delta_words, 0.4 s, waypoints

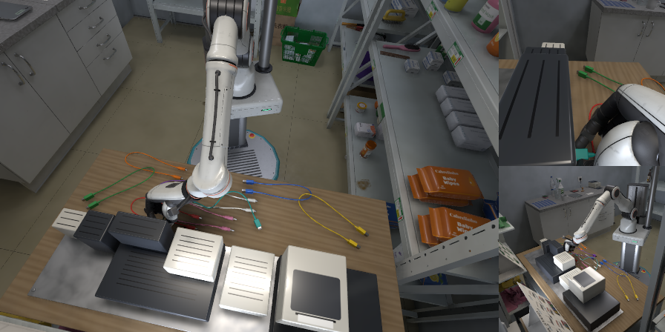R -239 762 281, -21 89 -41, -83 6 56, 0, tips 11 58 174, 24 89 177, 9 64 89, -14 61 79, -32 60 72. Base. Camera 810, 5 82 57, 100 -5 0

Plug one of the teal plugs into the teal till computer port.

R down 3 away 24 tipnear 2 ccw 1t501500500i500500499m500500500r500500500l500500500 B500500500
